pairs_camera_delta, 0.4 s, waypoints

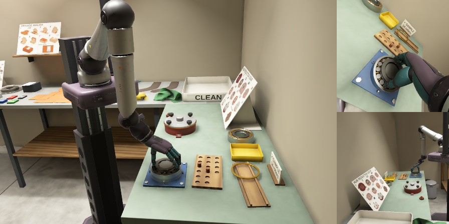R -19 206 998, 6 93 37, 100 -4 -6, 79, tips 16 9 127, 21 103 124, 4 103 125, -12 101 121, -28 102 104. Base. Camera 1461, -6 -93 -37

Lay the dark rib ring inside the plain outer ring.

position x=+0 y=+0 z=+0 rotation rx=+0.0 ry=-0.4 rz=-0.1 grip=+3 thumb thumb_x=+0 thumb_y=-2 thumb_z=+0 index index_x=+0 index_y=+2 index_z=-1 middle middle_x=+0 middle_y=+2 middle_z=+0 ring ring_x=+0 ring_y=+3 ring_z=+0 little little_x=+0 little_y=+2 little_z=-1 | base forward=-1 left=+0 turn_left=+0.0
